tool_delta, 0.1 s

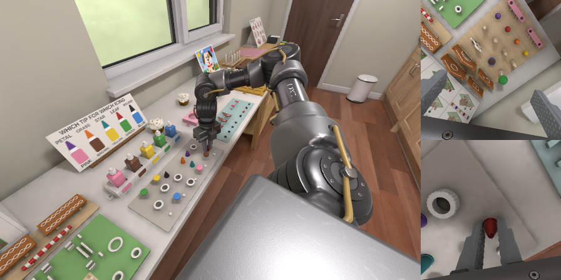R -13 540 554, 0 100 0, 78 0 62, 18. L -490 224 -111, 0 100 -1, 15 -1 -99, 110. Base. Camera 556, 0 67 75, 100 0 0

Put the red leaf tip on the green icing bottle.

R500500499500500500495 L500500500 B500500500
